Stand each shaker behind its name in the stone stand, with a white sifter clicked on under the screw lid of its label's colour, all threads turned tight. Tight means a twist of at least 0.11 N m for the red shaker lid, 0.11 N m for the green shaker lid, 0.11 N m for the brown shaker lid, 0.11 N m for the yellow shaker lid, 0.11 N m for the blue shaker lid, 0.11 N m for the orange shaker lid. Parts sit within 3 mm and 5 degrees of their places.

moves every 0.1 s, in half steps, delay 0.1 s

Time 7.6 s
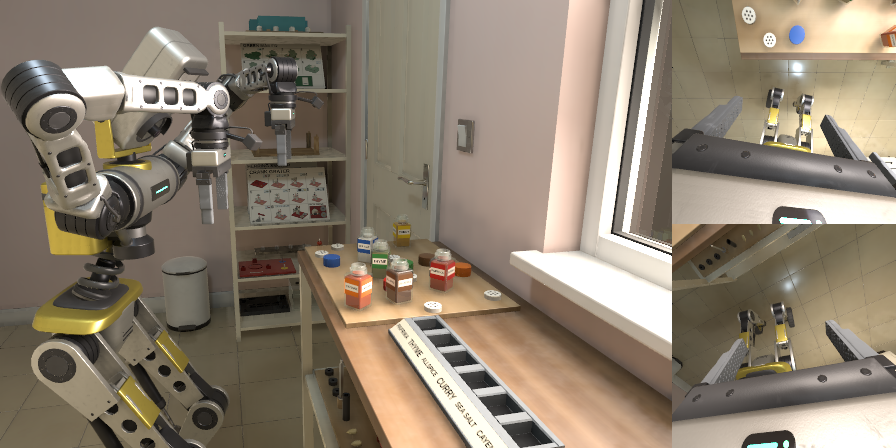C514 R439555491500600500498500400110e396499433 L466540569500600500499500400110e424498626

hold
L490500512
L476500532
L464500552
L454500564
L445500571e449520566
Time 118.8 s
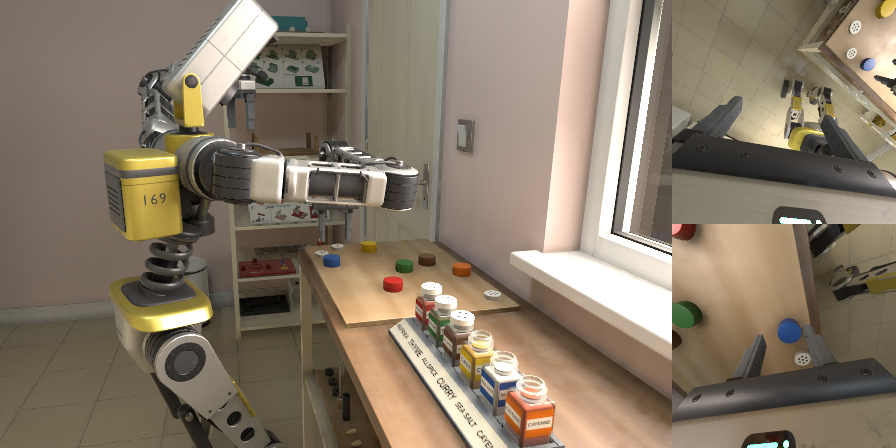C514 R496589563500600499401500484053e526542498 L432523614500600500557500418110e368496634

R467516582
R471518569502502501500
R482522547
R490520526
R497510510
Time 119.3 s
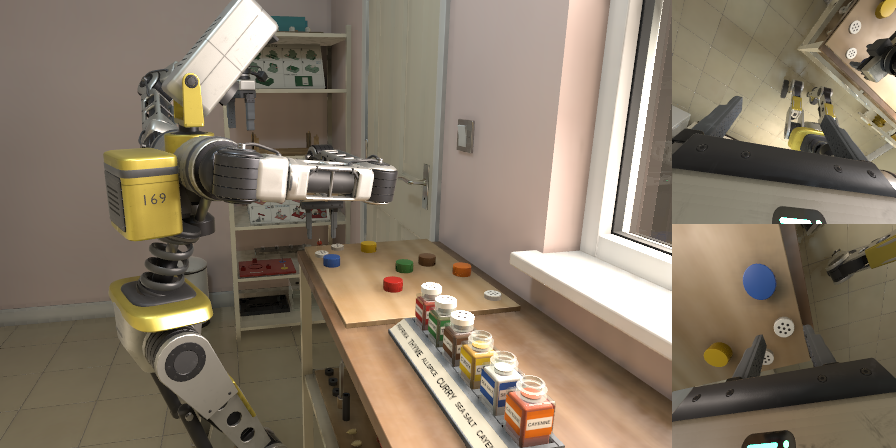C514 R488594583499600499401499484053e518544518 L432523614500600500557500418110e368496634

hold
hold
hold
R502522501
R504544501
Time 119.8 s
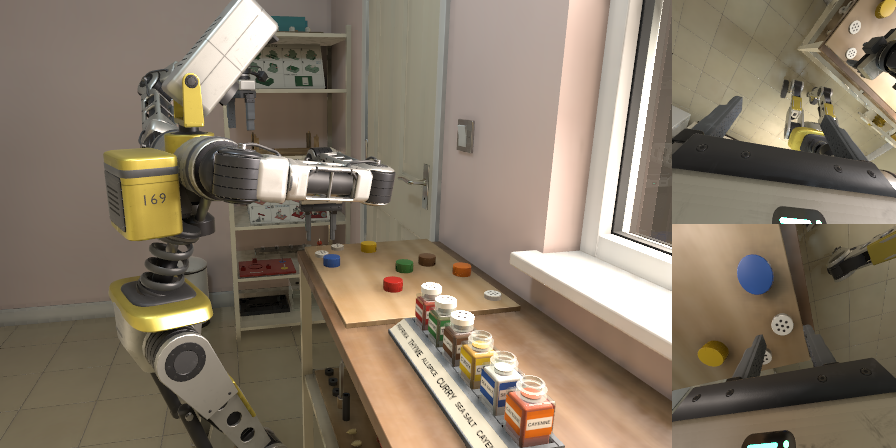C514 R487595584499600500401499484053e517545519 L432523614500600500557500418110e368496634

R504546499
R502536501
R500526500
R500516500
hold
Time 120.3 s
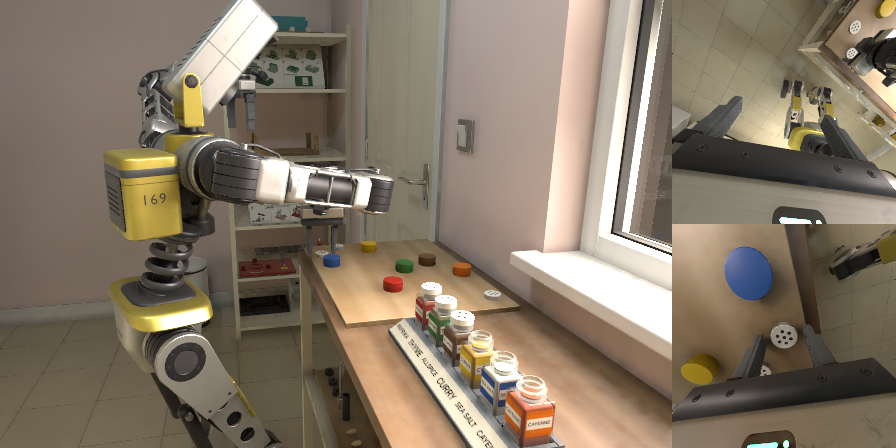C514 R488605585499600500401499484053e517550518 L432523614500600500557500418110e368496634

hold
R500500500
hold
R500500500500500500460
R500500500500500500460
R500500500500500500460
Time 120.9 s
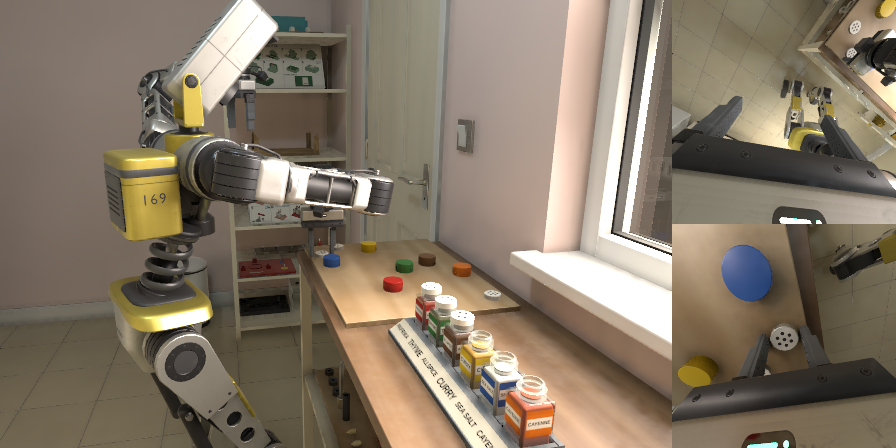C514 R488606585499600500401499484035e517550518 L432523614500600500557500418110e368496634

R500500500500500500490
R500500500500500500490
R500500500500500500490
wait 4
R501476496
R503452488
R512442466
R524442440
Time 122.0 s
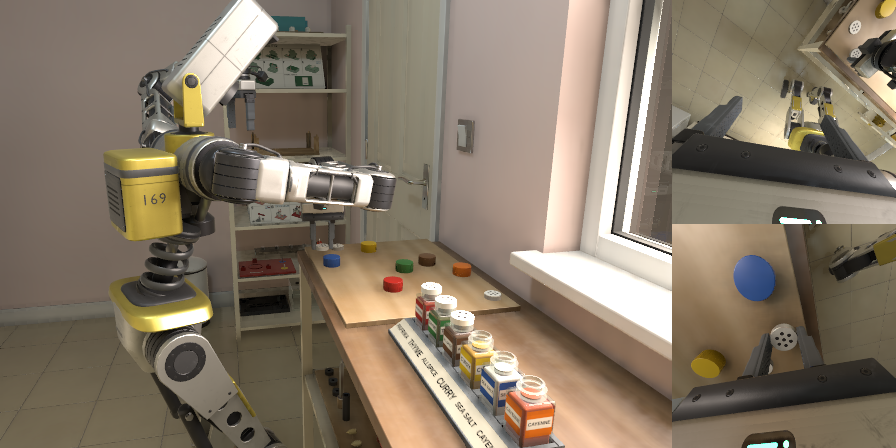C514 R489599582500600500401500484035e518548517 L432523614500600500557500418110e368496634

R532452420
R536466406498498499500
R538478401
R538484401
R540486401
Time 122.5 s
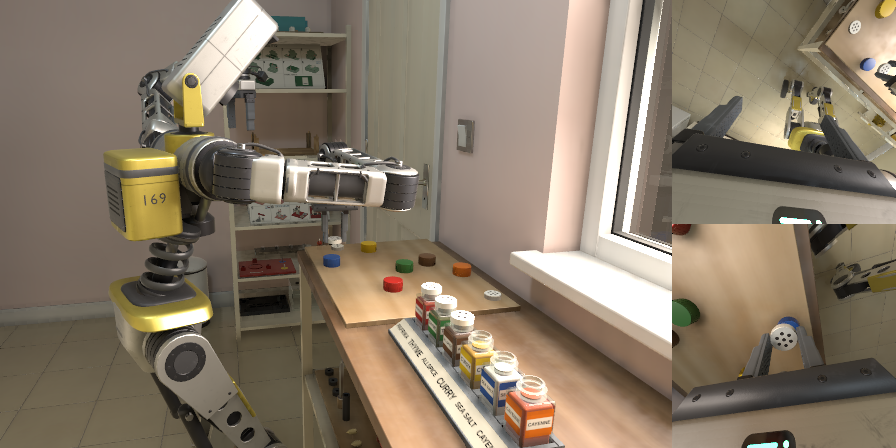C514 R498589559500600500401500484035e526542496 L432523614500600500557500418110e368496634

R540488399
R538488399
R538488399499498502500
R540488399
R540488399498498499500
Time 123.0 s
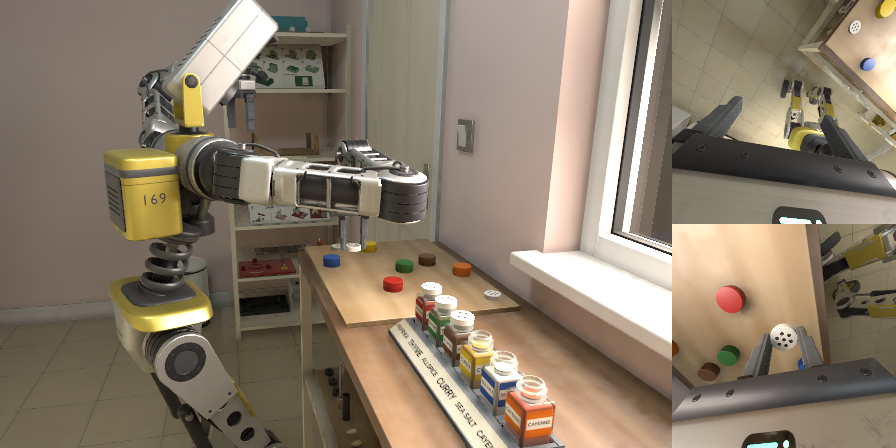C514 R509585531499600501402500483035e525540464 L432523614500600500557500418110e368496634

R538486401
R538488401
R540488401
R540486399
R540486399500498500500
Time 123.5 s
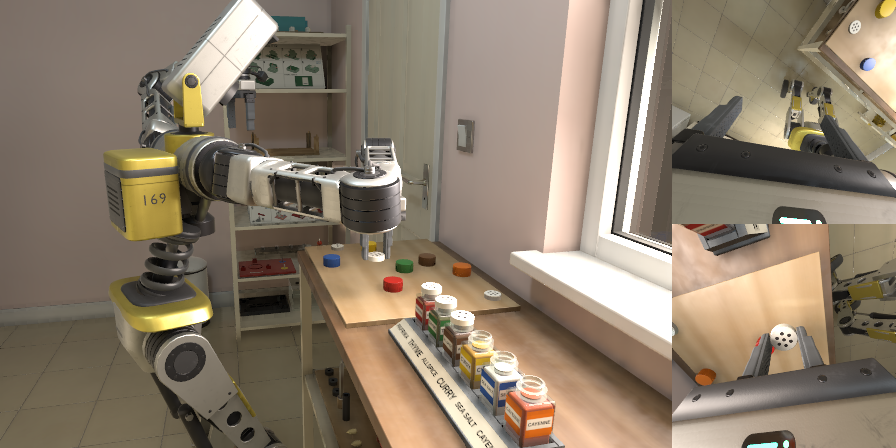C514 R519581503500600500402500482035e510536434 L432523614500600500557500418110e368496634

R540488401
R538488401
R538486401
R540486401498498499500e443492466
R540488401e453498476
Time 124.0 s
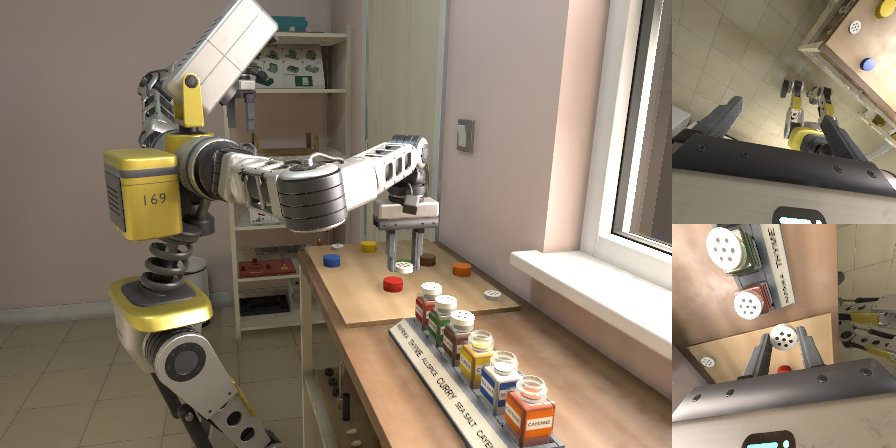C514 R530578474500600500402500481035e490531417 L432523614500600500557500418110e368496634

R540488401e460498482
R540486399e467496486
R538486399e476498491
R540488401
R540492401
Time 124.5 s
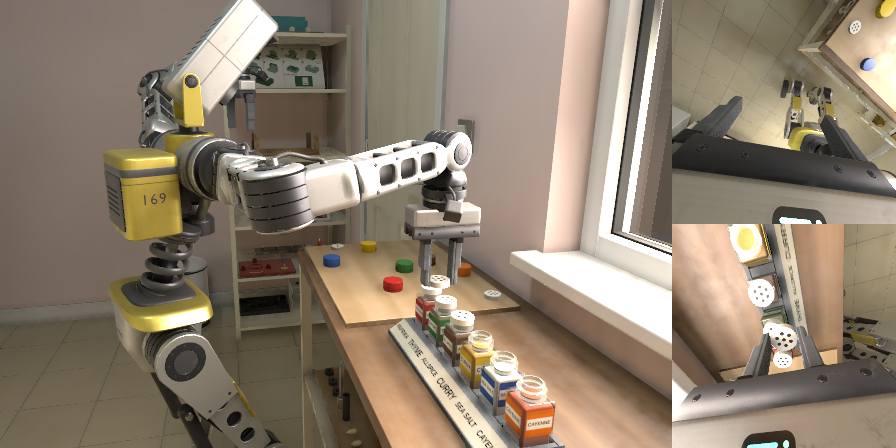C514 R541574446499600500402499480035e479530412 L432523614500600500557500418110e368496634

R539498403498498499500
R535512410
R530526426
R520536454
R508538481
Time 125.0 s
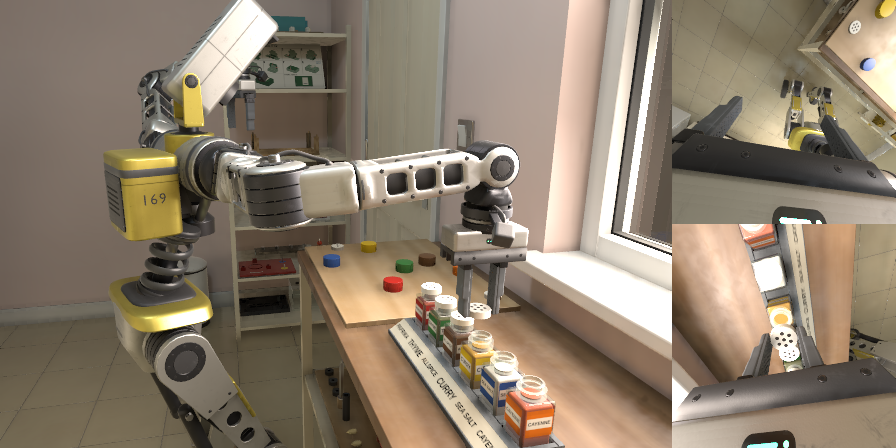C514 R550577423499600500402499480035e479529412 L432523614500600500557500418110e368496634

R503524497
hold
hold
hold
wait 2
R500502500e496506499
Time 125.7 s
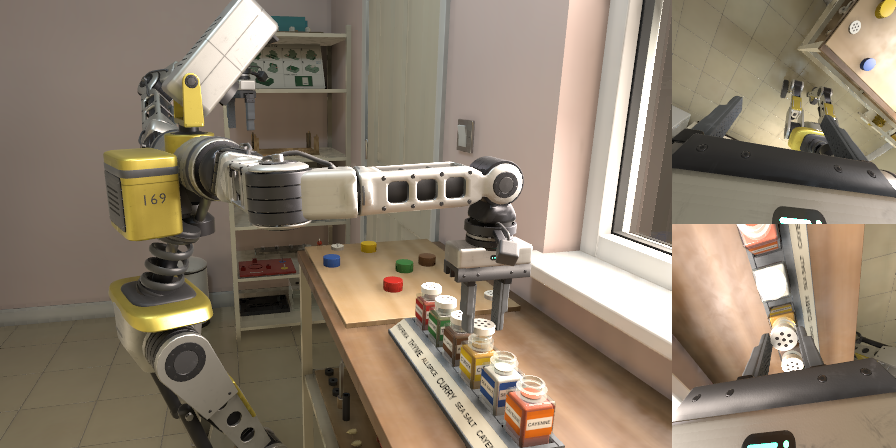C514 R551581421500600500402499480035e479529413 L432523614500600500557500418110e368496634

R498506499e496506499
R498508499e496502499
R500508500e496502499
R500510500
R500510500
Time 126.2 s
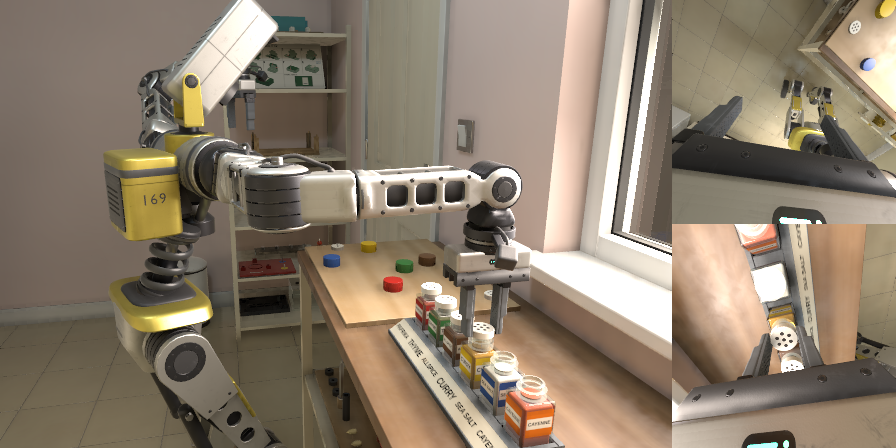C514 R550583421500600500402500480035e479530412 L432522614500600500557500418110e368496634

R500510500
R500510500
R500510500
R500512500
R500516500
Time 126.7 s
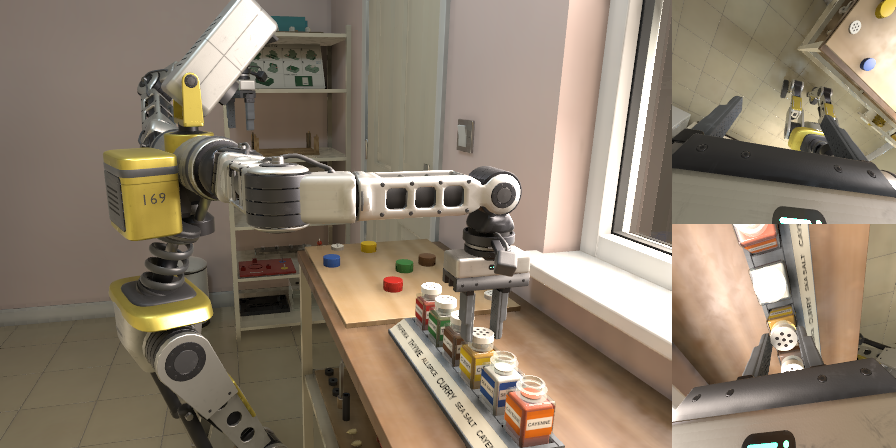C514 R550585421500600500402500480035e479530412 L431523614500600500557500418110e368496634

R500520500
R500524500
R500528500
R500502500
hold
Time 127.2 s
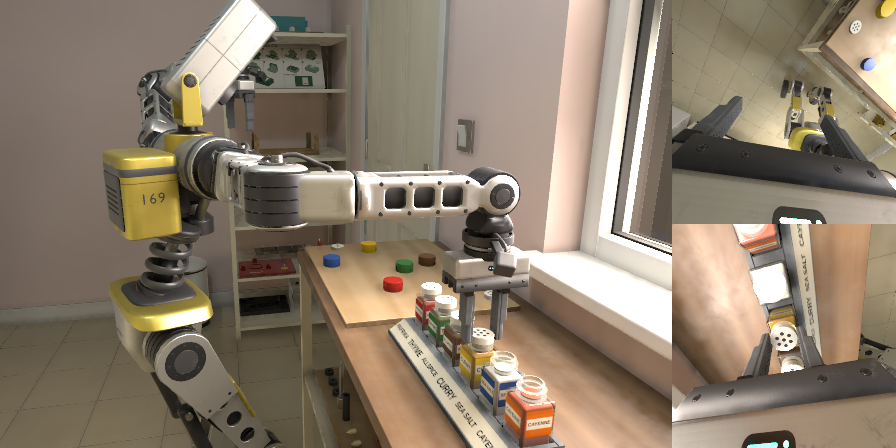C514 R550585421501600500402500480035e479530412 L431523614500600500557500418110e368496634

hold
hold
R500502500500500500500
hold
R498502499500500500518
hold
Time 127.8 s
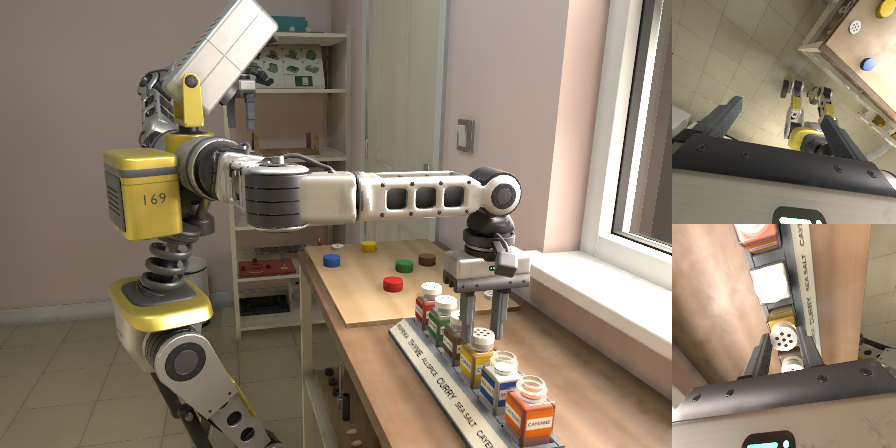C514 R551585421500600500402500479035e479530412 L432523614500600500557500418110e368496634

R500502500
hold
R499490502
R499468504
R495452517
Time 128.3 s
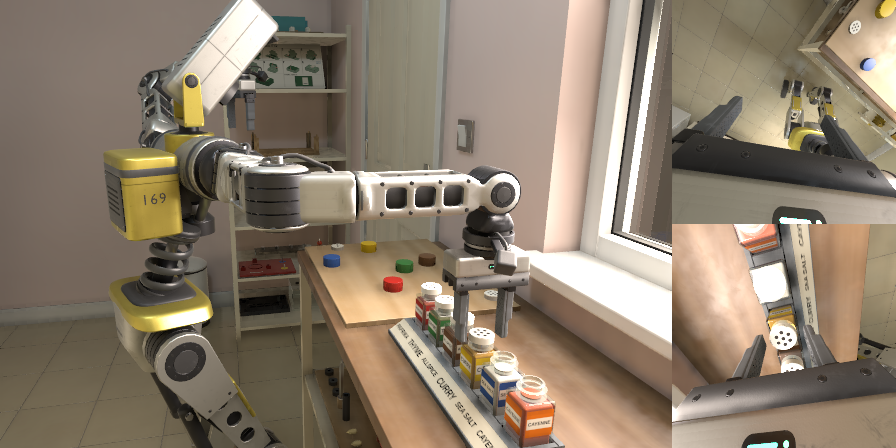C514 R550584422500600500402500479053e479530412 L432522614500600500557500418110e368496634

R486448546
R479456571
R474476588
R471496598501500502500e512508503
R472508602
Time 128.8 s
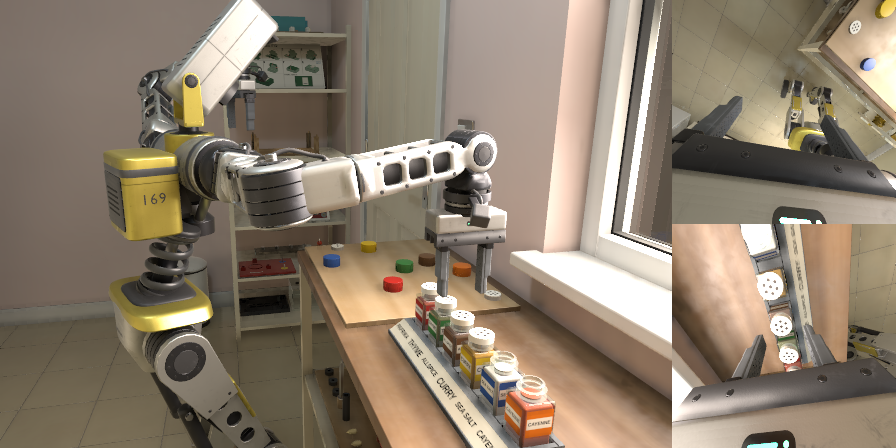C514 R545573439500600499402500480053e479529412 L432523614500600500557500418110e368496634

R472512602502502501500
R470514602
R470514600
R470514600
R470514600
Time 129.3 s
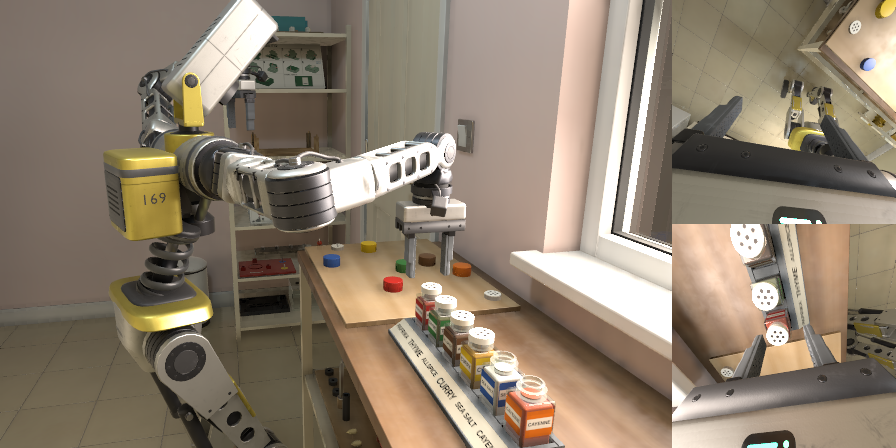C514 R537577467500600500402500480053e486530415 L432523614500600500557500418110e368496634

R470514600
R470514600500502500500
R470514600
R470514600
R470514600502502501500e567514570
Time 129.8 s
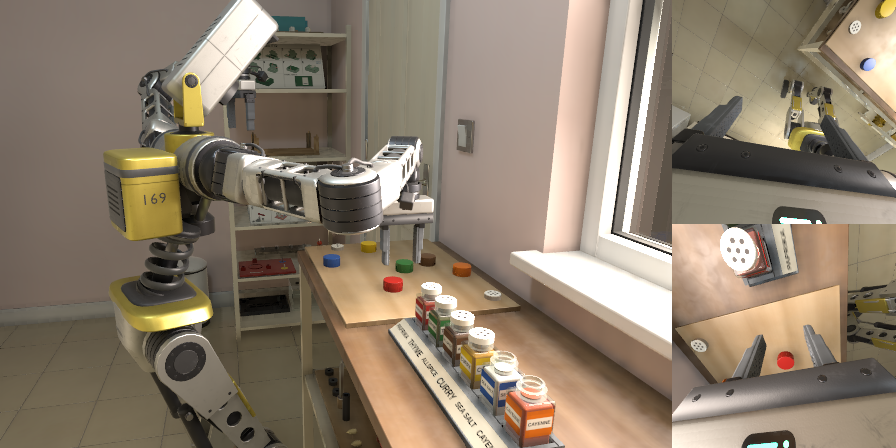C514 R529580495500600499402500481053e503534426 L432523614500600500557500418110e368496634

R470514600
R472514600
R470514600
R470514600
R470514600
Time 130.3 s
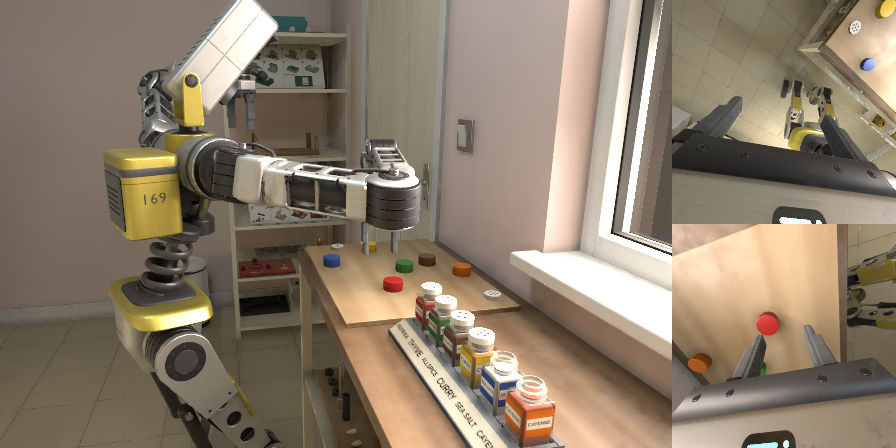C514 R521584523500600500402500482053e520539449 L432523614500600500557500418110e368496634

R470514600500502500500e530508603
R470514600
R470514600
R470514600502500501500
R470514600
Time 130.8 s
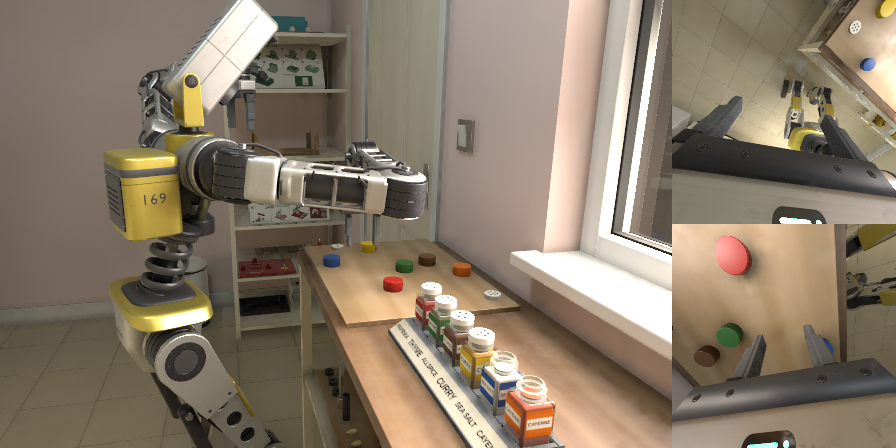C514 R513588551500600499401500483053e527542478 L432523614500600500557500418110e368496634

R470514600
R470514600502502501500
R472512600
R472512600
R472514596
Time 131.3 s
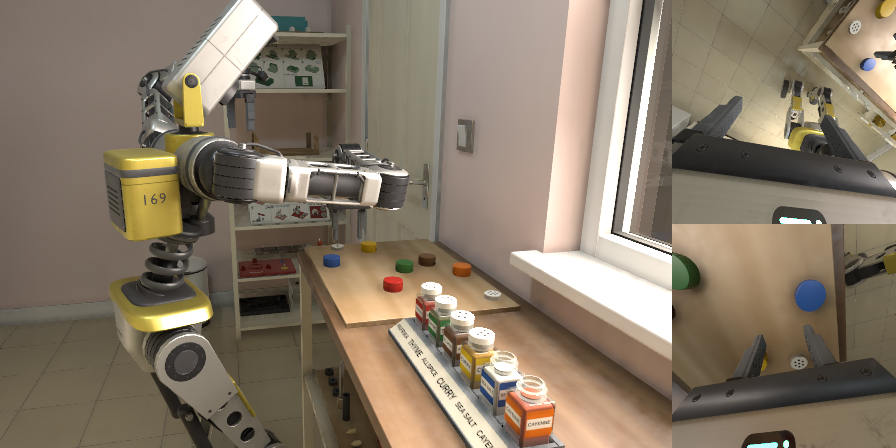C514 R505592579499600500401499484053e523544507 L432523614500600500557500418110e368496634

R474512588
R480510575
R485506556
R492504535
R498502514
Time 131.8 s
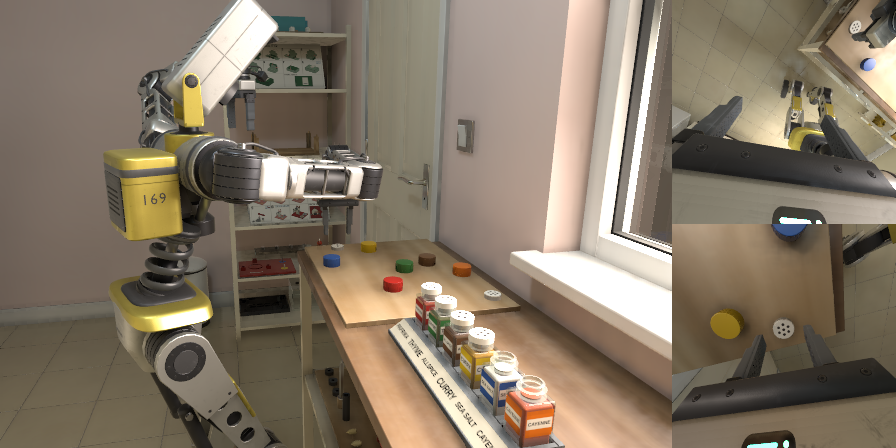C514 R498595600499600500401499484053e512544528 L432523614500600500557500418110e368496634

R501500502501500498500
hold
hold
R504522499
R504542499
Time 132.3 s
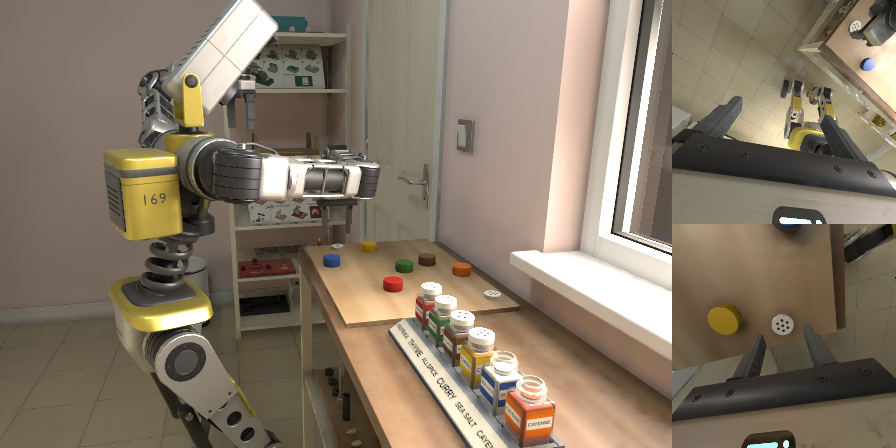C514 R499595601500600500401500484053e510544529 L432523614500600500557500418110e368496634

R504544501
R502538501
R500526500
R500516500
R500506500
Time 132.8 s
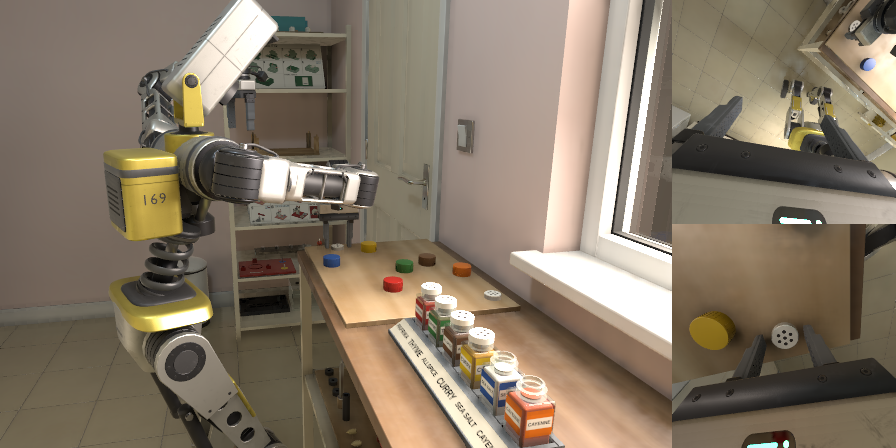C514 R499605601500600500401500484053e510548529 L432523614500600500557500418110e368496634

hold
hold
R500500500500500500460
R500500500500500500460
R500500500500500500460
R500500500500500500490
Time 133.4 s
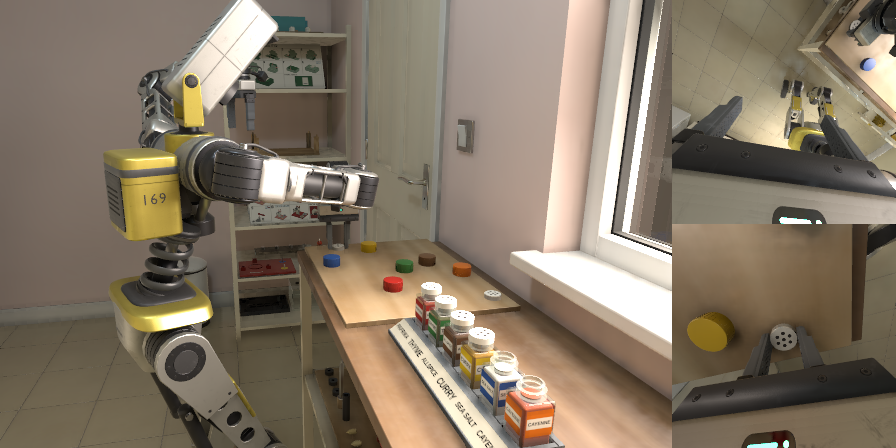C514 R499606600500600500401500484035e510549529 L432523614500600500557500418110e368496634

R500500500500500500490
R500500500500500500490
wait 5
R502478494
R505458485
R513452458
R519456430
R526464414
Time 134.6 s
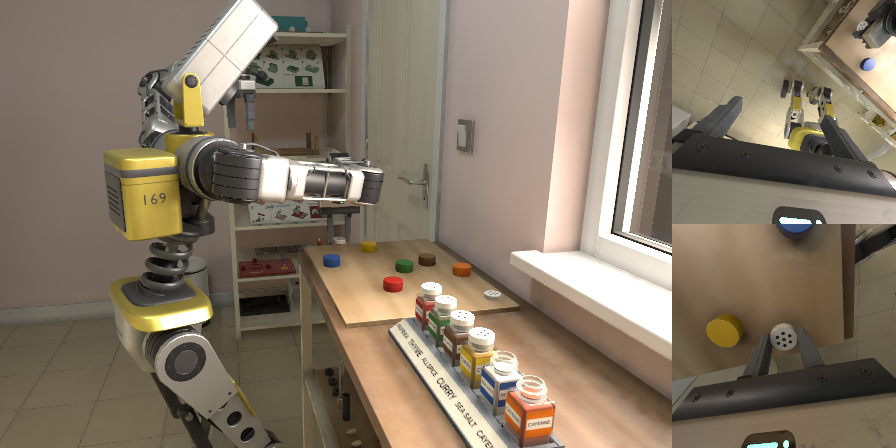C514 R501599596500600500401500484035e514546525 L432523614500600500557500418110e368496634

R528474404
R528480400
R528484400
R528486400
R528486400499498502500
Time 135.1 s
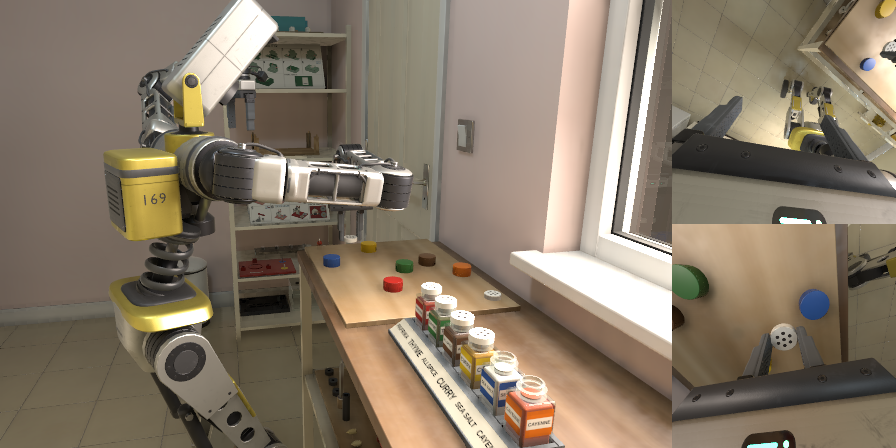C514 R508591570500600501401501484035e525543500 L432523614500600500557500418110e368496634

R528486400
R528486398
R530486398
R530486400
R528486400498498501500
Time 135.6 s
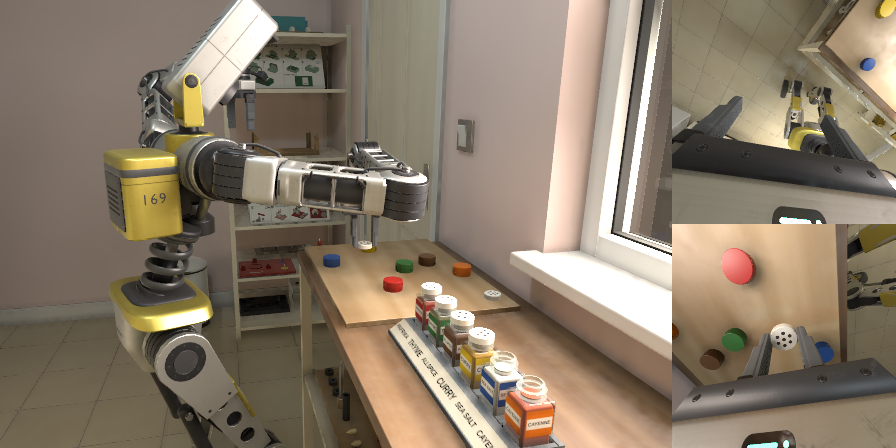C514 R516587542500600501401500483035e527541471 L432523614500600500557500418110e368496634

R528486400
R529486402
R529486402
R530484400498498499500
R530484400
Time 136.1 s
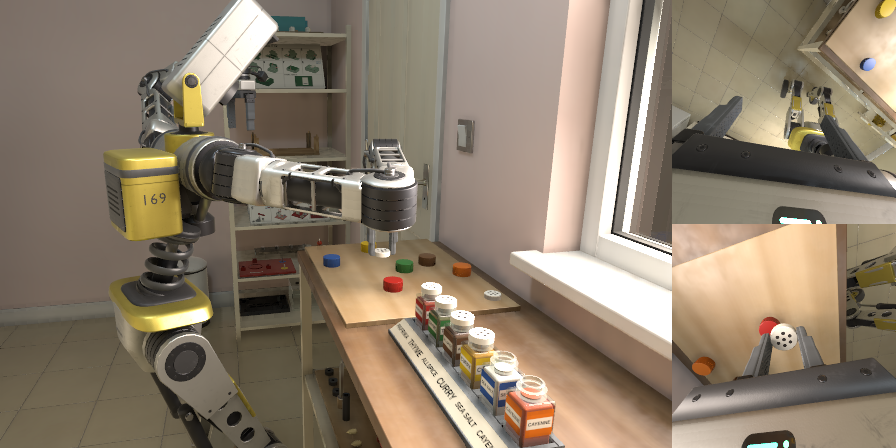C514 R523583514499600501402500482035e516538443 L432523614500600500557500418110e368496634

R527486402
R527486402500500500500
R529486402
R530486400
R530484400498498499500
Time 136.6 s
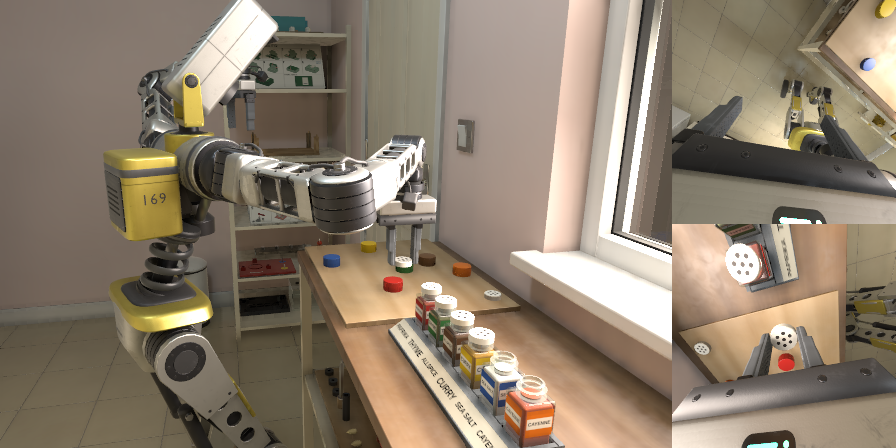C514 R531579486500600501402500481035e498533423 L432523614500600500557500418110e368496634

R529484402
R529486402e452494473
R528486400e458500479
R530484400e463502483
R529486402500498500500
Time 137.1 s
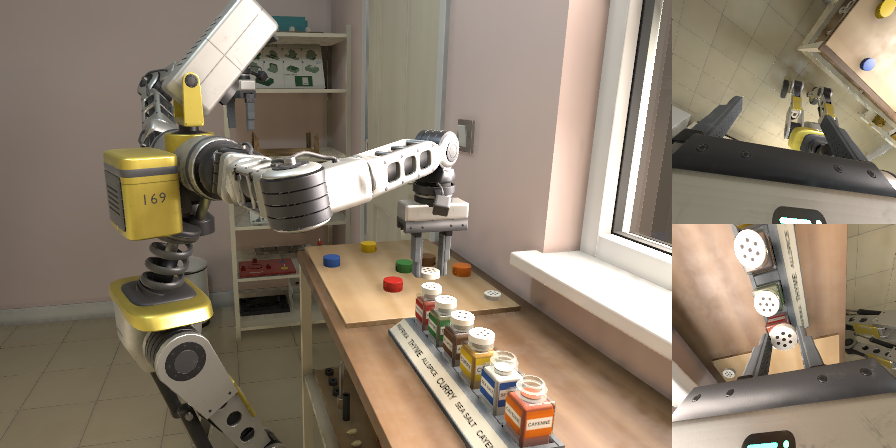C514 R539575459500600500402500481035e483530414 L432522614500600500557500418110e368496634

R529486402
R528486400
R527486402
R529488402
R530496400
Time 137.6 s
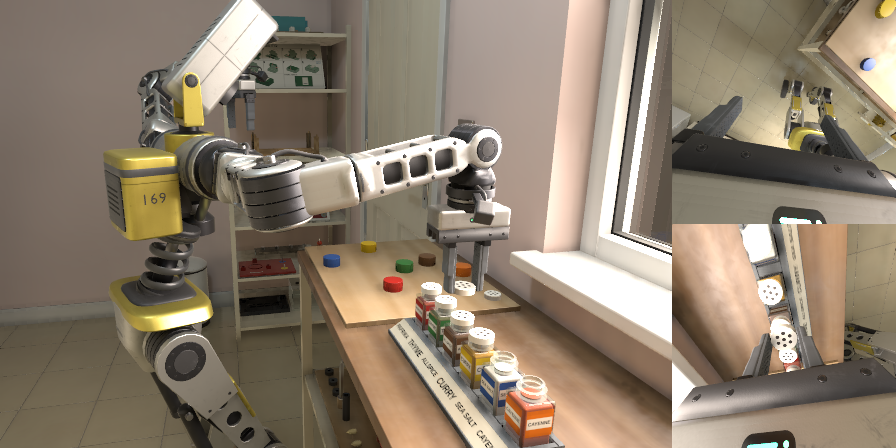C514 R547570431499600501402500480035e478529412 L432523614500600500557500418110e368496634

R528506404e515504506
R524526419e515506506
R520544439498498499500e513506506
R512548466e503504503
R505542489e500502500
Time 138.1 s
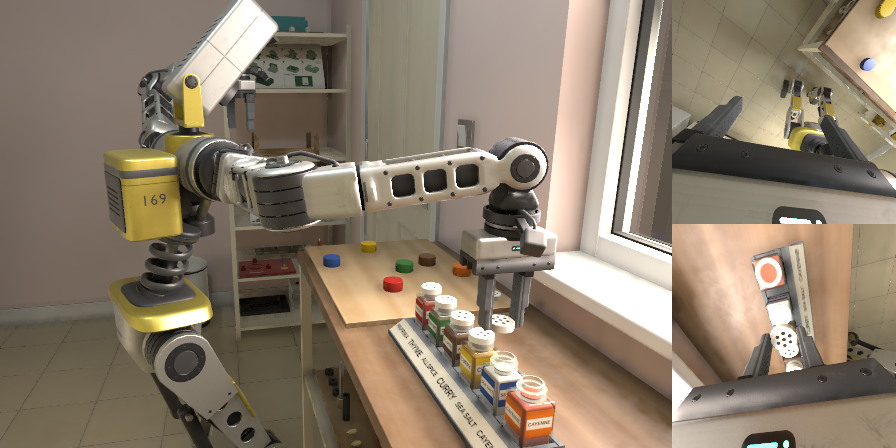C514 R553575407499600501402499479035e482530414 L432522614500600500557500418110e368496634

R501524498
hold
hold
hold
R501504502
R502506501
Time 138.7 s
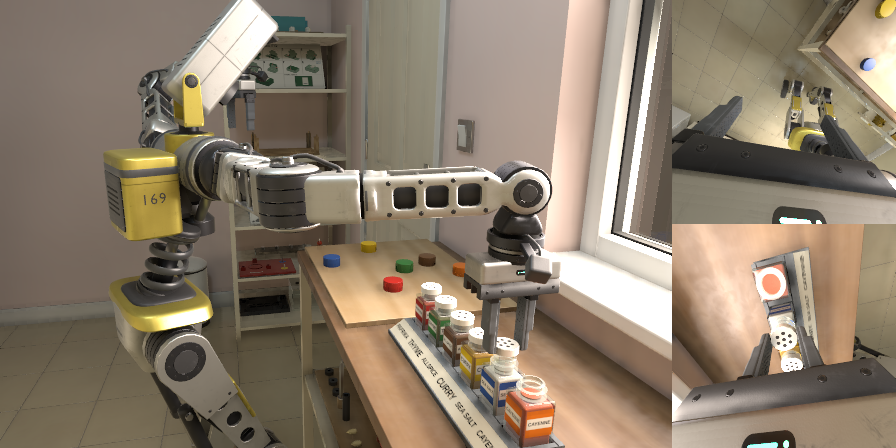C514 R554581406499600500402500479035e483530414 L432523614500600500557500418110e368496634

R502508501
R500510500
R500510500
R500510500
R500510500
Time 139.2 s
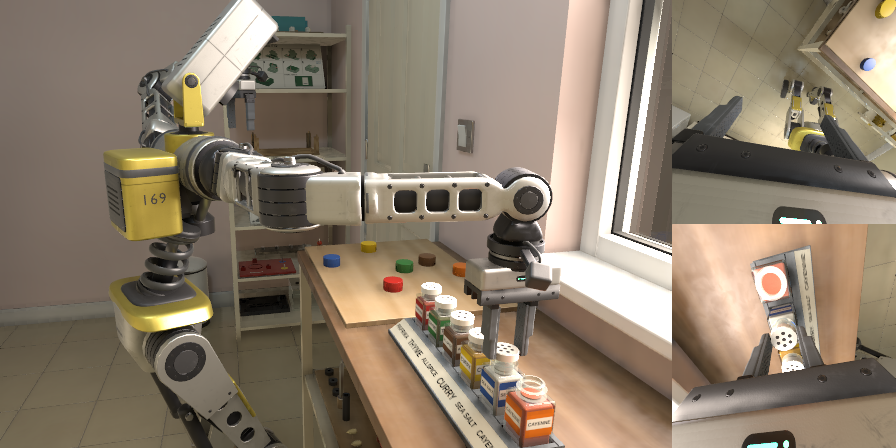C514 R554583406499600500402499479035e483530414 L432523614500600500557500418110e368496634

R500514500500500500500
R500516500
R500512500
R500516500
R500520500
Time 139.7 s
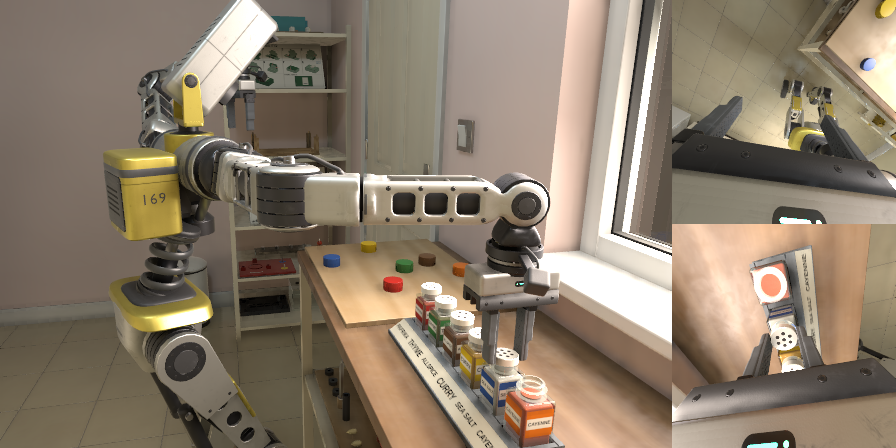C514 R554585406500600500402500479035e482530414 L431523614500600500557500418110e368496634

R500524500
R499526502
R502502501
hold
hold
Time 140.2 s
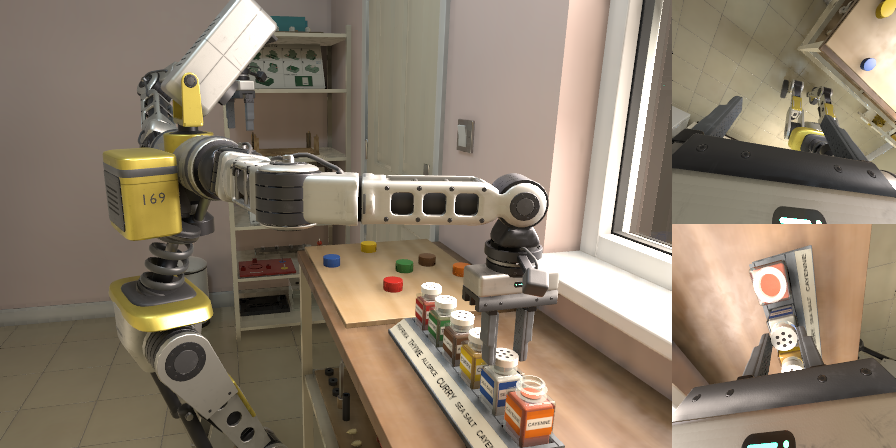C514 R554585406500600500402500479035e482530414 L431523614500600500557500418110e368496634

hold
R500504500500500500500
hold
R500500500
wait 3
R500500500500500500518
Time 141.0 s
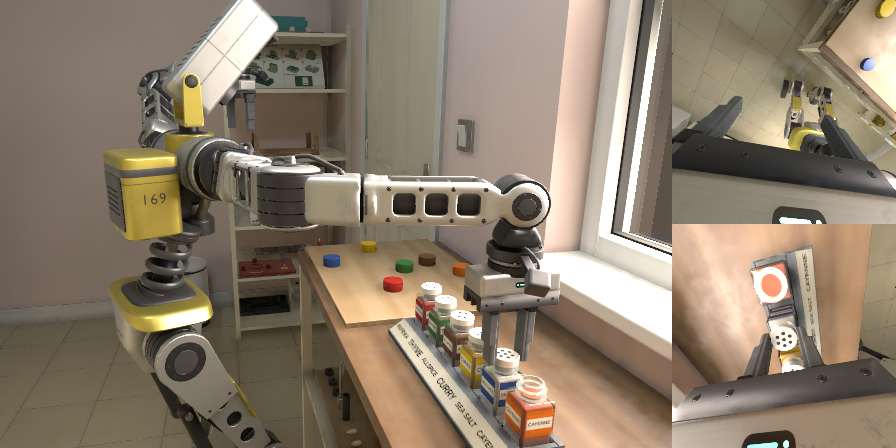C514 R554585406500600500402500479035e482530414 L432523614500600500557500418110e368496634

hold
hold
hold
R500494500
R499474504
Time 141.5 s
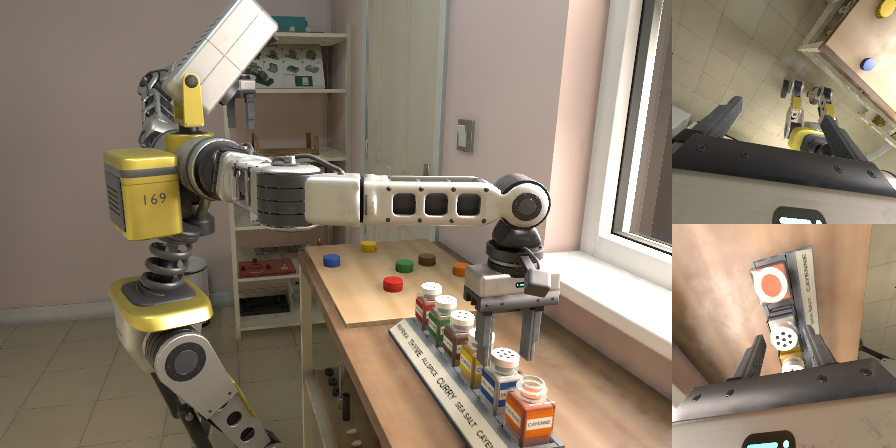C514 R554585406500600500402500479053e482530414 L432523614500600500557500418110e368496634

R500458513500504500500
R505452531502516501500
R512460552506528502500
R515478563506534502500
R514492567506536502500
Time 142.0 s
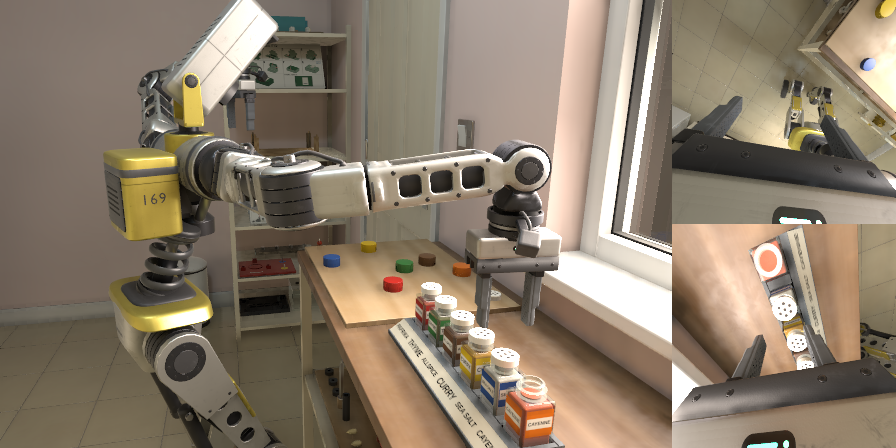C514 R556574414500600503400500494053e484530414 L432523614500600500557500418110e368496634

R515500569506536500500
R515506567506536500500
R515510567506536500500
R515512567507536498500
R515512569505536497500
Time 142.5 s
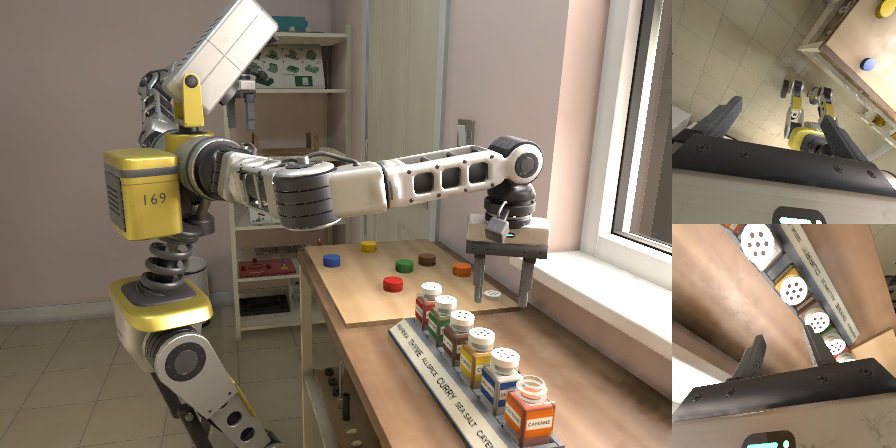C514 R560575433502600508404500529053e488530417 L432523614500600500557500418110e368496634

R515512569505536497500
R517512568507536498500
R517512568507536498500
R516512565505536497500
R515512567504534495500
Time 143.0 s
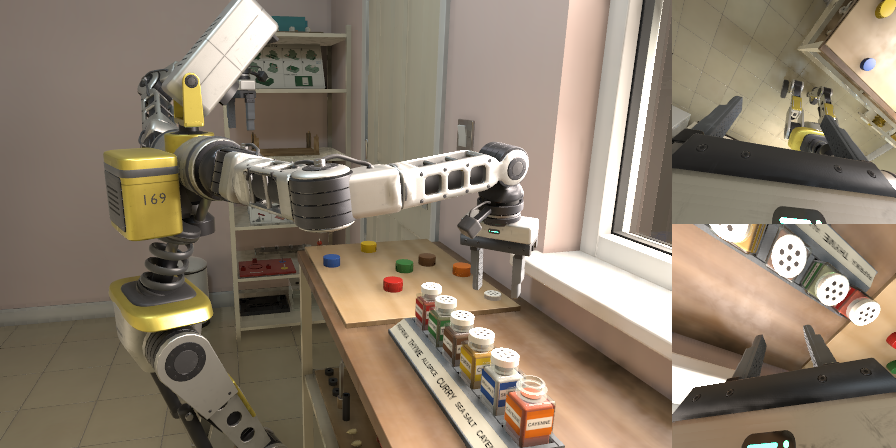C514 R565579452508599511420499560053e493531419 L432523614500600500557500418110e368496634

R515512567504534495500
R516512565506536495500
R518512566506536495500
R518512566504536495500
R516512565504536495500
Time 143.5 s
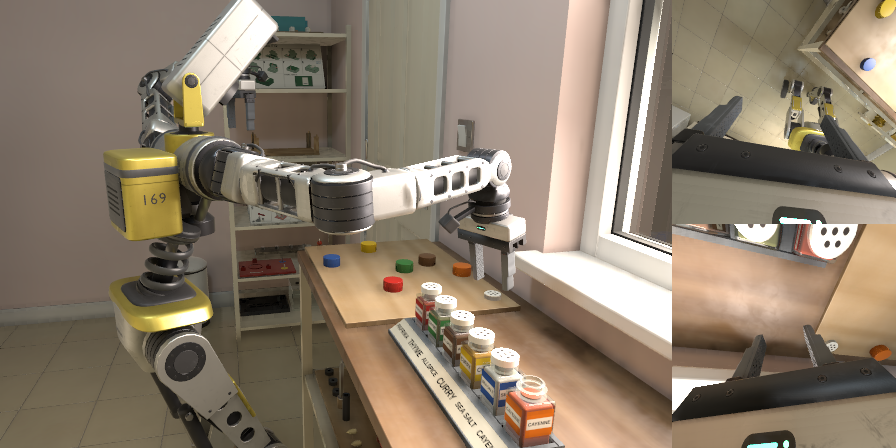C514 R570582471516598511444500583053e500534424 L432523614500600500557500418110e368496634

R516512565504536495500
R517512563502536494500
R516512565502536494500e537510538
R516514565502536494500e537504542
R517512563502536494500e538508549
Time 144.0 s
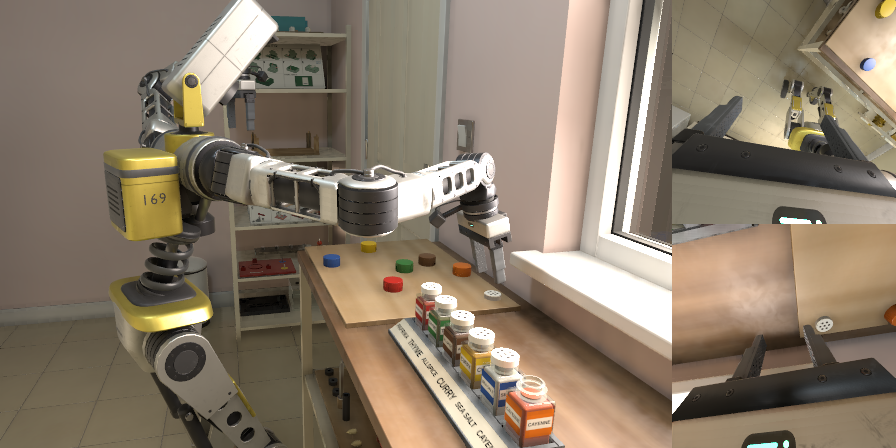C514 R574586489524597506476500597053e509537433 L432523614500600500557500418110e368496634

R517514563502536494500
R515518563502536494500
R515518561500536494500
R513520554499532496500
R509524540499522498500
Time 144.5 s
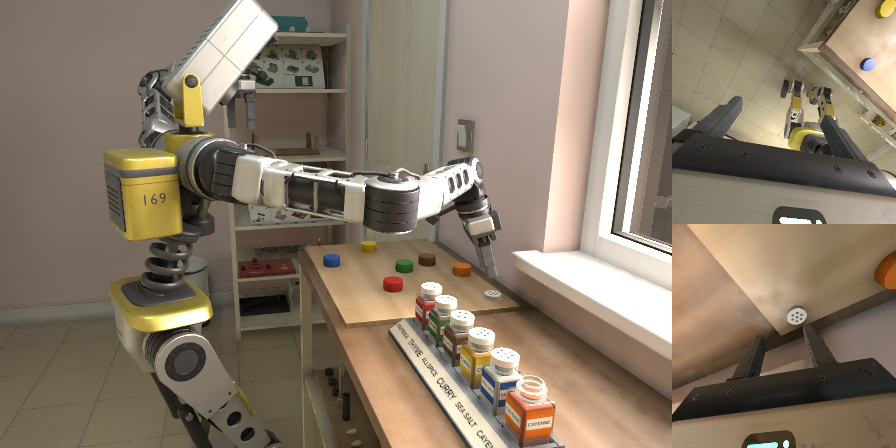C514 R579590506530595497510500599053e519540448 L432523614500600500557500418110e368496634

R505522525501512498500
R503512511501506498500
hold
hold
R504508499
